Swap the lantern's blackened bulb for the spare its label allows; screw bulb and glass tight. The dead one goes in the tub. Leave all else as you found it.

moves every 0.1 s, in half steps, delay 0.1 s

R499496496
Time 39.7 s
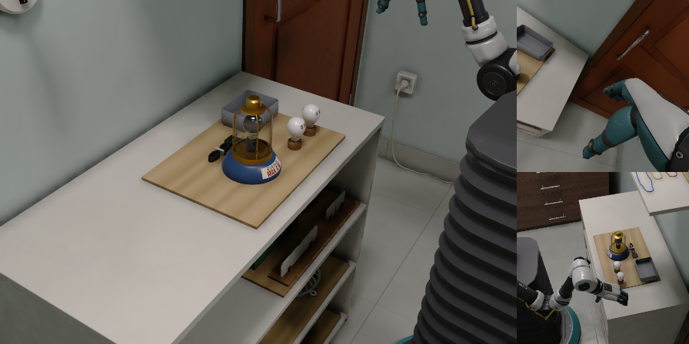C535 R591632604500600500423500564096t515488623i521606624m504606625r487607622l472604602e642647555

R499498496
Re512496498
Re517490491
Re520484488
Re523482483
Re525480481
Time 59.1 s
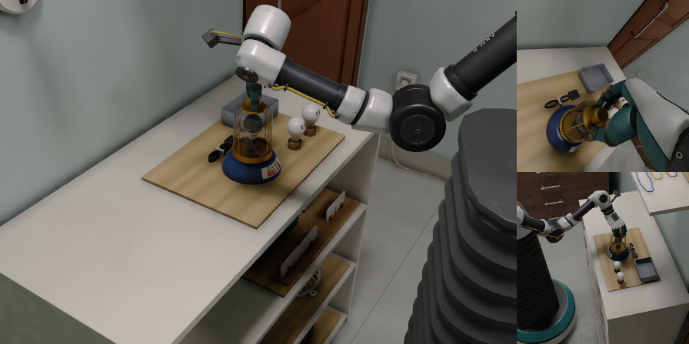C535 R501653531499600499519501598038t515520624i524573625m506573625r490540566l479539559e568629480

R502494498502564498500
hold
hold
hold
Rt500505500i500495500m500496500
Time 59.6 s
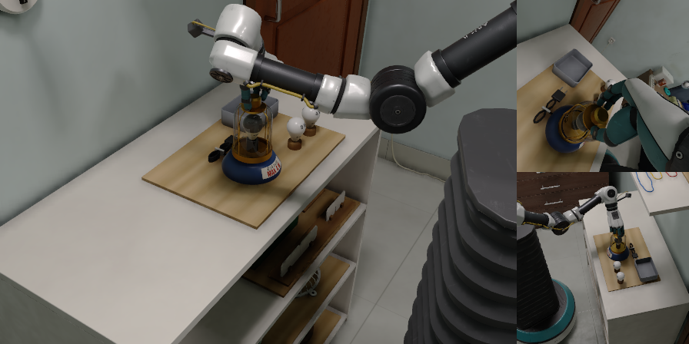C535 R501653531500600500546500589038t515520624i524573625m506573625r490540566l479539559e562624481

hold
Ri500495500m500496500
Rt500504500i500495500m500496500
Rt500499500i500495500m500496500
R504496497500492500500i500499500m500496500
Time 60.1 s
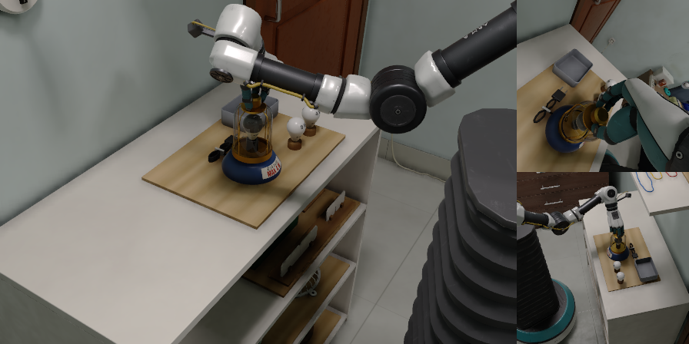C535 R501653531500600500546500589028t515525624i524567626m506568625r490540566l479539559e562624481

R504496497500458500500m500499501
R501496496500420502500t501513497i499493498m500497499r500500499l500500499
R501496496500400502500t502524493i498487496m500492496r500500497l500500497
R504496497500394500500t503531490i498483495m500487494
R502494498500396500500t502525492i498484495m500488495r500500497
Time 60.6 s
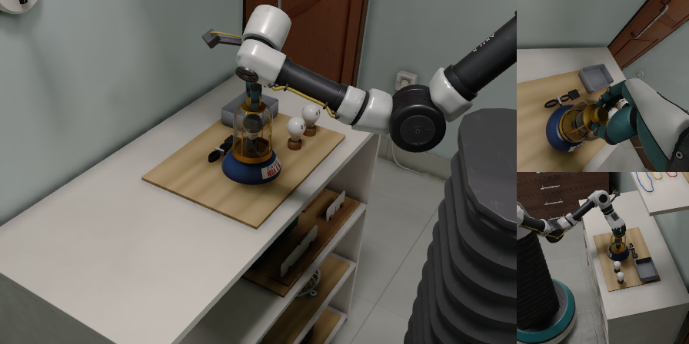C535 R501653531500600499490501599025t515527624i524567626m506566625r490540564l479539558e572632479

R502494498500396502500t502527491i497483495m500487495r500500497l501501498
R502494498500396502500t502528489i497482494m499487494r500500497l501501498
R501494496502396500500r500500497l501501498
R501494496500396500500r500500497l500500498
R501494496500394500500t503528490l500500498
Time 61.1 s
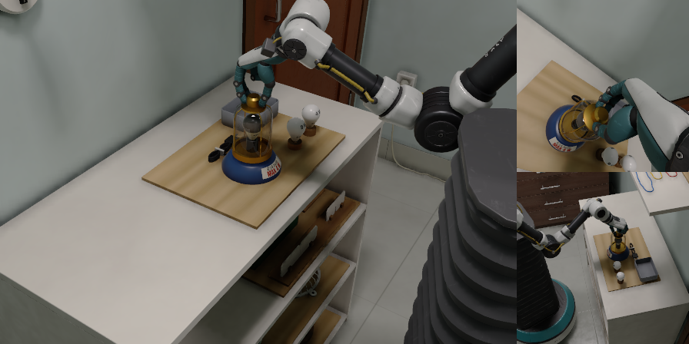C535 R501653531501600500414500550023t514528624i524566626m505566625r490540560l479540555e587639491

R501494496498394500500
R501494496498394500500t504528490r500501498l500501498
R501494496498394500500
R501494496498396500500
R503494495498396500500t505528489r499501499l500501499
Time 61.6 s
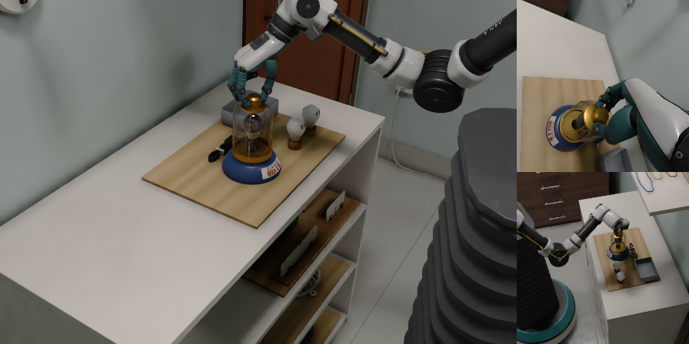C535 R501653531501600500414501450024t513528624i524566625m505566625r491541557l479541552e589629516

R503494495498396500500
R503494495500396500500
R503494495500402502500t506528490r500502499
R503494495498436500500
hold
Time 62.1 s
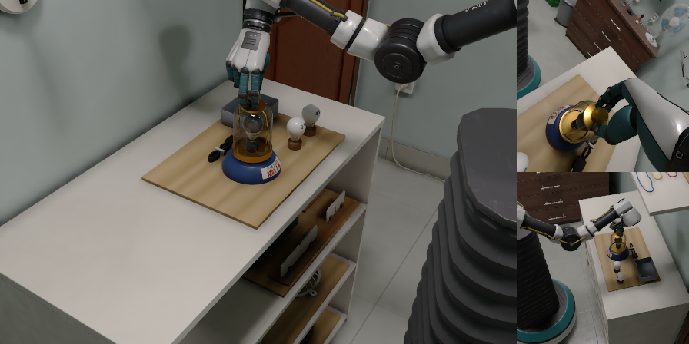C535 R501652531500600500476500403024t514527624i524566625m505565624r490542556l478542551e572617516

R505494495
hold
Rt504522493i497487496m501491497
Rt502508498i499496499m500497499
Rt500499500i500501500m500501500
Rt500497500i501503500m499503500
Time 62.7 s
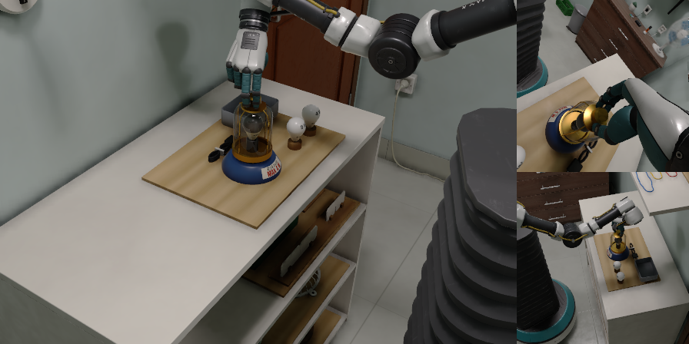C535 R501652531500600499481499402025t514526624i524566626m505566625r490543556l478542551e569614515

R504498497502508500500t501496500i501505500m500505500
R504500499502544500500t501495500i500507500m500508500r500498504l501498502
R502500500502584500500t502496500i499505500m501505500r500499504l500499503
R504498499500606500500t501499500i499502500r500498507l501498506
R504496497500612502500l500499503
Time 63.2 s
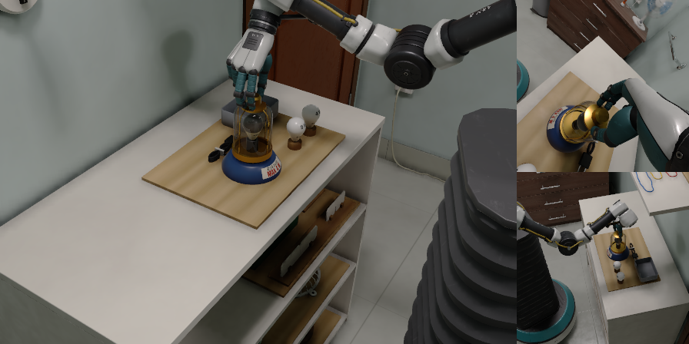C535 R501652531501600500444501417039t515520624i524573626m505573625r490541559l478541553e577620517

R501496496500614502500r500500504
R499496494500614500500r500500502l500500502
R499496496500610500500r500500502
R499498496500608500500r500500502
R500498498500608500500r500500502l500500502
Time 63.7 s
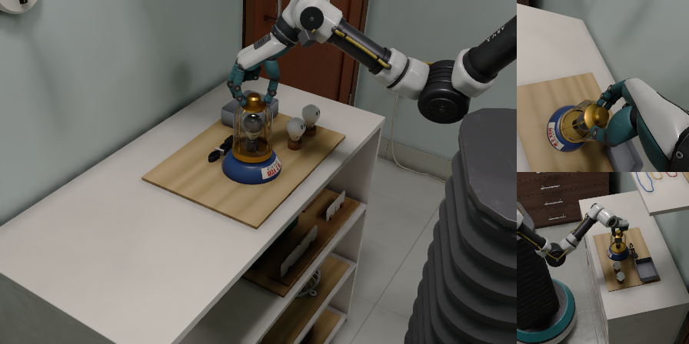C535 R501652531500600499400500503038t515520624i524573626m506573625r490541565l479540558e593635509

R500498498502608500500
R502498498502610498500
R502498498502612498500l501499501
R500498498502614498500
R499498496502614498500
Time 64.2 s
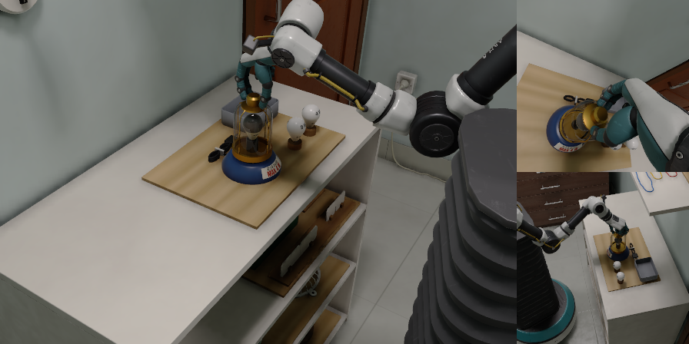C535 R501652531499600499457500590038t515520624i524573626m506573625r490541566l479539560e580637482

R501496496501614496500
R501496496501612496500
R501496496502580498500
R502494498502538500500
hold
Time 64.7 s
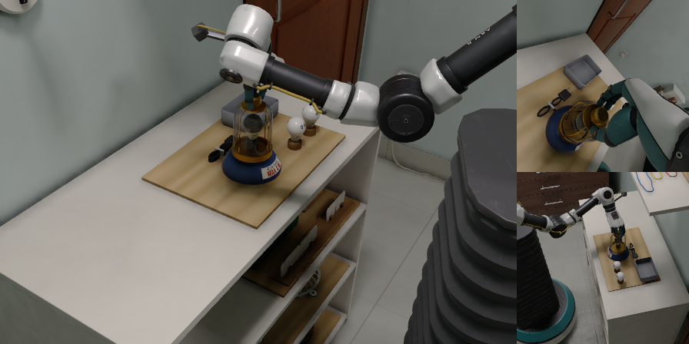C535 R501653531500600500531500595038t515520624i524573626m506573625r490541566l479539560e566627480

hold
Rt500502500i500497500m500498500
Rt500504500i500494500m500496500
R499498496498498498500t500504500
Rt500504500i500494500m501496500
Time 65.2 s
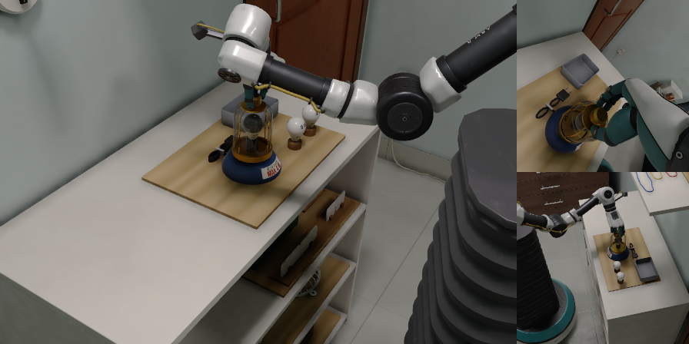C535 R501652531500600500532500595032t515523624i524569626m506571625r490541566l479539560e565627480

Rt500503500i500499499m501496500
R502496498500492502500t500504500m500496500
R502496498500456502500t500499500m500496500
R501496496500418500500t500505499i499496499m500498499l500500499
R504496497502398500500t501516495i499490498m500493497r500500497l500500498
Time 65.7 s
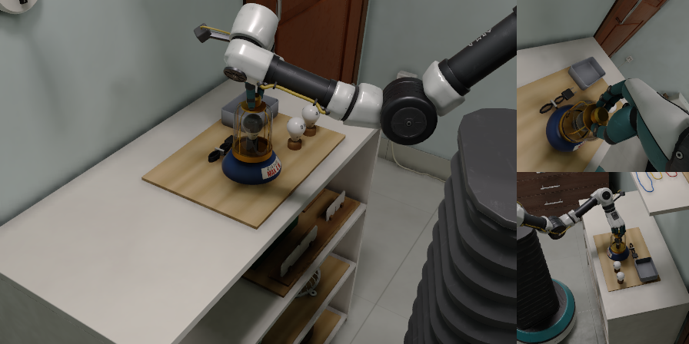C535 R501652531500600499512501599028t516525624i524568625m506567625r490541566l479539560e568629480

R502496498500392502500t502527491i498485496m499489495l500500497
R502496498500392502500t502529489i498483495m499487494
R502496498500394502500t502528490m500486495r500500497l501501497
R502494498500394500500m500487495
R501494496500392500500r500500497l501501498
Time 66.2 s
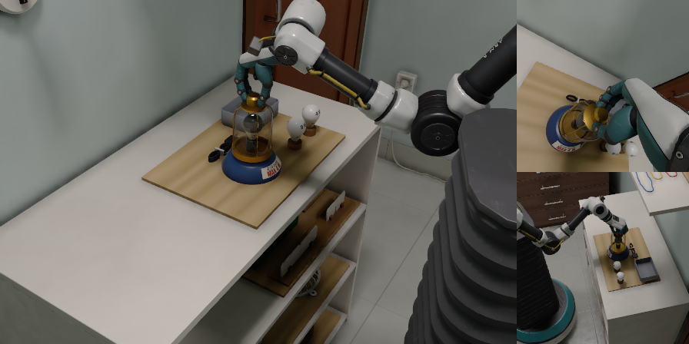C535 R501652531500600500425500566024t515528624i524567625m506566625r490541562l479539556e584639487

R501496496500392500500r500500497l500500498
R501496496500392500500
R501496496498392500500r500500497l500500498
R501496496498392500500
R503496495498392500500
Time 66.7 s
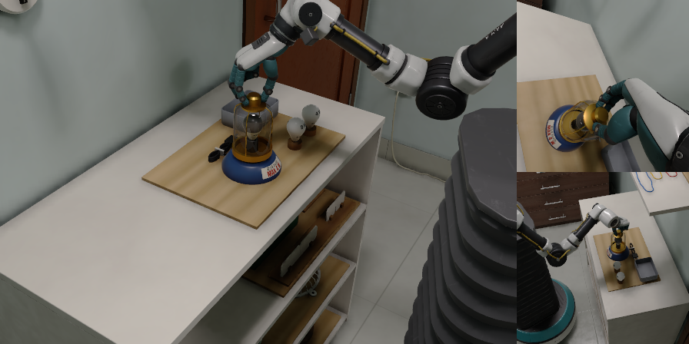C535 R501652532501600500403501475024t514527624i524566625m506566625r491540559l479540553e593634511

R503494495498392500500r499501498l500501499
R503492495498392500500
R503488495498398500500
R501488496498434500500t504528489r500501499l500501499
hold
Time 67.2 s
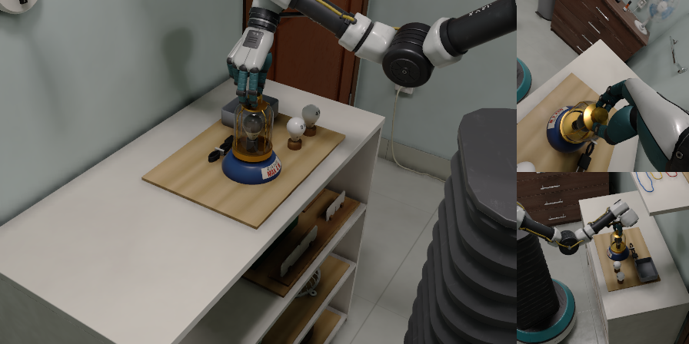C535 R501651531500600499465499406024t514527624i524566625m506566625r490541557l478541552e574617517

hold
hold
R504476497502504502500
R502454498502508502500
R500428498500524500500
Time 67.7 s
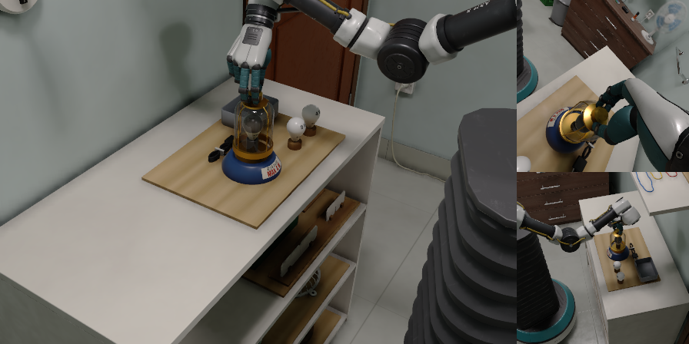C535 R501648531500600500465500406024t515528624i524566625m506566625r490542556l478542551e574617517

R497412496500540500500
R489404486500550500500
R475404474500554500500
R451428454500556500500
R432458437500556500500
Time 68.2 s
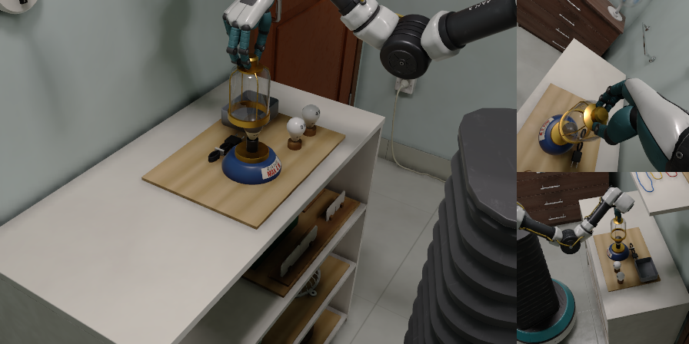C535 R497627528500600500432500427024t515528624i524566625m506566625r490542556l478542551e575616520

R422488429500556500500
R424510431500556500500
R439542444500558500500
R458572461502558500500
R480594479502556500500
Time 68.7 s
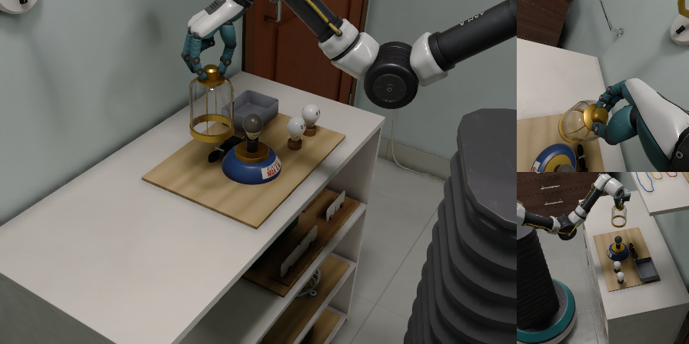C535 R479630513500600499404500470024t515528624i524566625m506566625r490542556l478542551e563620497

R494602491502556500500
R501600496502552500500
R503592495502546500500
R504576497502532500500
R504560497502516500500
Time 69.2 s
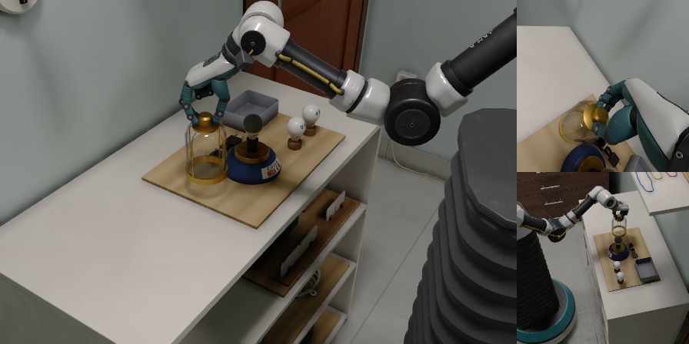C535 R477655511500600499401501516024t515528624i524566625m506566625r490542556l478542551e570630482

R504538497
R502520498
R502506498
hold
hold
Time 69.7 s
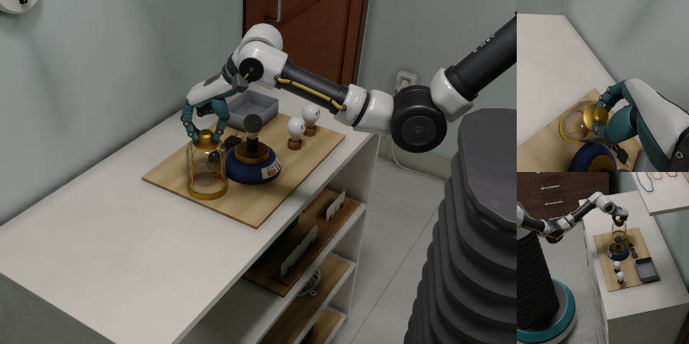C535 R477663511501600500402501520024t515528624i524566625m506566625r490542556l478542551e572633480

R502498498t503521494i497487497m500490496r500501500
Rt501507498i499496499m500496499
Rt500499500i500501500m500501500r500499500
R502494498t500497500i501503500m500503500r500499500
R502480498500508500500t500496500i501505500m500505500
R502462498500520502500t500483500i500518500m500517500r500500503l500500503
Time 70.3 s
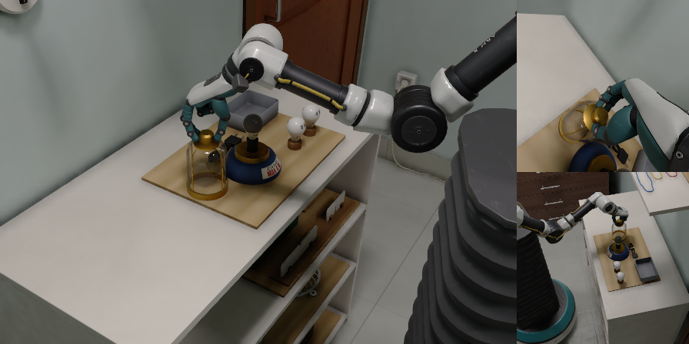C535 R477663511501600500402501520029t515524624i524569625m506568625r490541556l478542551e572633480

R506450501500542500500t500481500m500518500r500499504l500499503
R513450506500564500500t500486500r500499507l501498506
R528460517500580500500t500495500i499504500l500499504
R540476531502588500500r500500504l500500503
R550488540502592498500l500500502
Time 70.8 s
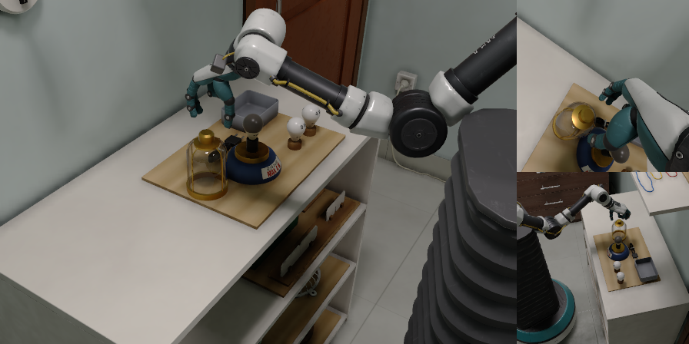C535 R481652514500600499424500565064t515507624i524586625m506586625r490540563l478540557e570631473

R552494541500592498500m501500500r500500502
R550498542500592498500r500500502
R550498542502592498500l500500501
R552498541502592498500
R550502540502590498500l500499501
